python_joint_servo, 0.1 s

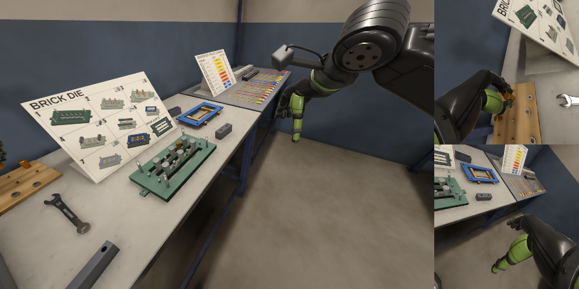R joints 110 48 -73 112 82 -98 61, 456 -181 231, 0 0 -100, 100 0 0, 96, tips 15 -12 123, 21 106 124, 4 106 125, -13 107 122, -28 104 102. L joints 127 90 -103 74 92 -76 -15, 415 633 139, 0 0 -100, -100 -5 0, 11, tips 14 -34 124, 24 -59 126, 6 -61 125, -10 -41 57, -22 -41 51. Torso joints 311. Base. Camera 107 2 442, 78 0 -62, 0 -100 0
right.servo_j([1.928, 0.844, -1.280, 1.952, 1.422, -1.709, 1.072])
right.gripper.move(0.096)
right.move_thumb(0.015, -0.012, 0.123)
right.move_index(0.021, 0.106, 0.124)
right.move_middle(0.004, 0.106, 0.125)
right.move_ring(-0.013, 0.107, 0.122)
right.move_little(-0.028, 0.104, 0.102)
left.servo_j([2.214, 1.576, -1.804, 1.283, 1.608, -1.330, -0.257])
left.gripper.move(0.011)
left.move_thumb(0.014, -0.034, 0.124)
left.move_index(0.024, -0.059, 0.126)
left.move_middle(0.006, -0.061, 0.125)
left.move_ring(-0.010, -0.041, 0.057)
left.move_little(-0.022, -0.041, 0.051)
torso.move(0.311)
base.move(0.000, 0.000, 0.000)

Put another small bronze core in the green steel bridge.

right.servo_j([1.937, 0.839, -1.277, 1.941, 1.428, -1.715, 1.066])
left.servo_j([2.237, 1.666, -1.764, 1.516, 1.663, -1.420, -0.268])
left.gripper.move(0.000)
left.move_thumb(0.018, -0.055, 0.116)
left.move_index(0.021, -0.047, 0.121)
left.move_middle(0.005, -0.052, 0.121)
left.move_ring(-0.010, -0.043, 0.056)
left.move_little(-0.022, -0.042, 0.051)
torso.move(0.306)
